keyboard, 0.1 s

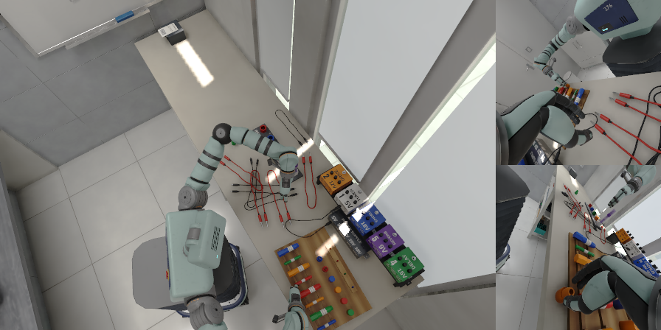R 67 1463 71, 0 100 0, 14 0 99, 23, tips 13 21 105, 18 56 105, 3 56 105. L 46 1347 484, 0 100 0, 7 0 100, 21, tips 13 -23 104, 18 -56 105, 3 -56 105. Base. Camera 1509, -8 90 42, 100 8 0

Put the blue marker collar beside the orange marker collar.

R> d11 r14 w12 z3 thumb 0 -1 0 index 0 3 0 middle 0 2 0
